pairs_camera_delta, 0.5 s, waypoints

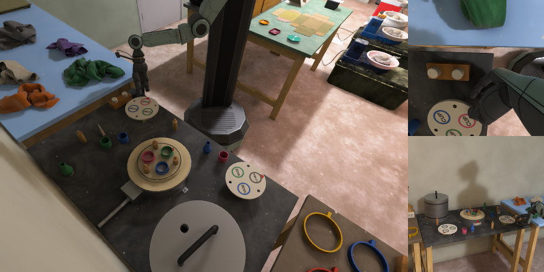R -342 -226 1134, 22 94 -26, -17 30 94, 22, tips 19 35 149, 31 77 150, 8 76 150, -14 48 80. Base. Camera 816, 8 -63 -78

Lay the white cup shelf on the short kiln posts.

position x=+6 y=+20 z=-13 rotation rx=+0.0 ry=-0.3 rz=-0.4 grip=-5 thumb thumb_x=+0 thumb_y=+3 thumb_z=+0 index index_x=+0 index_y=-4 index_z=+0 middle middle_x=+0 middle_y=-3 middle_z=+0 ring ring_x=+0 ring_y=+0 ring_z=+0 | base forward=-1 left=+0 turn_left=-0.1
